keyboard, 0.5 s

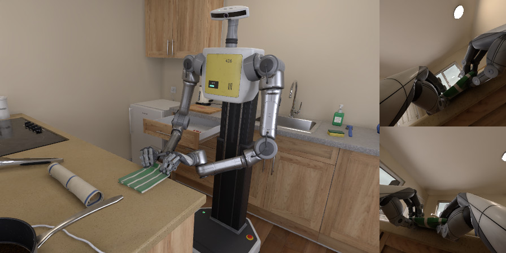R -162 477 956, 20 33 -92, -28 -88 -37, 2, tips 17 42 133, 25 58 135, 7 61 135, -11 59 132. L -95 480 906, -58 47 -67, 29 88 37, 2, tips 17 -42 133, 25 -60 135, 6 -60 135, -11 -56 132. Base. Camera 1400, 1 28 96, 100 -4 0

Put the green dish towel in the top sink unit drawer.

R> a2 r15 s2 i3 l2 x2 thumb 0 1 -1 index 0 -1 0 middle -1 -2 1 L> a1 r15 s2 i2 l2 x2
